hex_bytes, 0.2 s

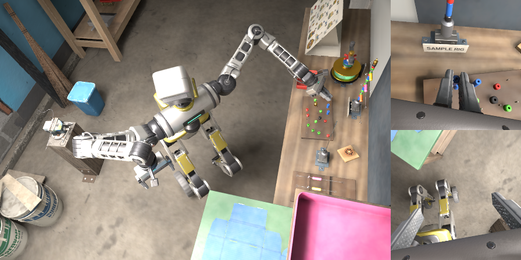R -339 1034 452, 0 100 0, -83 0 -56, 110. L 438 1304 933, 66 65 -38, -50 0 -87, 11. Base. Camera 1388, -16 84 52, 98 19 0

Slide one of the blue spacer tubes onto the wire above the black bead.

8008008008008008000009269E379D8808EF792ED7800800800
